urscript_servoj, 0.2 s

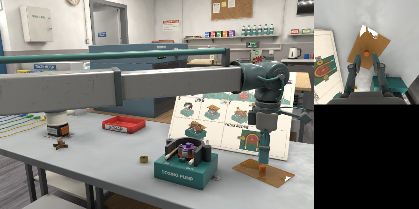R joints -47 91 270 272 0 -91 37, 729 737 933, 0 0 -100, 19 -98 0, 32. Torso joints 662. Base. Camera 838 27 1241, -54 81 -23, 84 54 -3
servoj([-0.8259, 1.5796, 0.270, 0.272, 0.0011, -1.5795, 0.6374])
rq_move(171)
set_torso([0.662])
set_base([0.000, 0.000, 0.0000])

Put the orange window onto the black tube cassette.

servoj([-0.8260, 1.5755, 0.269, 0.272, 0.0009, -1.5746, 0.6378])
